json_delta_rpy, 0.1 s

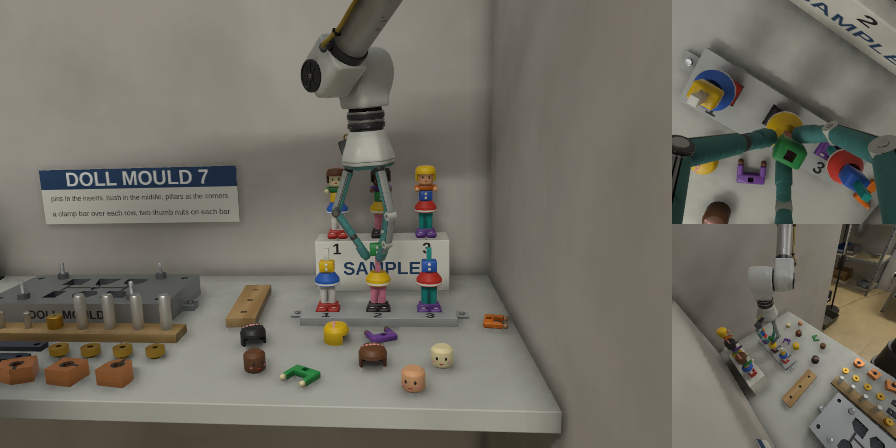R 329 -583 111, 2 -5 -100, -27 -96 4, 17, tips 0 -14 199, 14 7 200, -13 7 199. Base. Camera -541 -339 344, 96 -20 -20, -21 -98 -3

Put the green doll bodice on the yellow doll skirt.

{"arm": {"position": {"x": 0.0, "y": 0.1, "z": -3.9}, "grip": 0.01, "index": {"index_x": -0.1, "index_y": 1.4, "index_z": -0.3}, "middle": {"middle_x": -1.0, "middle_y": -0.6, "middle_z": -0.2}}}
